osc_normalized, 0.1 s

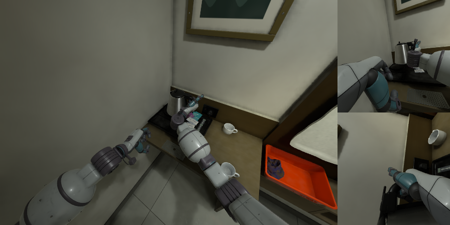R 907 -129 1004, 95 9 31, 17 -95 -25, 0, tips 83 118 99, 31 46 74, 7 55 72. L 557 127 908, 32 -47 -82, -93 -1 -37, 21, tips 24 -29 133, 25 -86 135, 9 -54 93. Base. Head 2 42. Camera 191 2 1470, 74 3 -67, 4 -100 0

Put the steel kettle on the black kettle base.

[0.069, 0.047, -0.038, 0.003, 0.003, -0.013, 1.00, 0.000, 0.000, 0.000, 0.000, 0.000, 0.000, 0.000, 0.000, 0.000, 0.000, 0.000, 0.000, 0.000, 0.000, 0.000, 0.67, 0.000, 0.000, 0.000, 0.000, 0.000, 0.000, 0.000, 0.000, 0.000, 0.000, 0.000, 0.000, 0.000, 0.000]
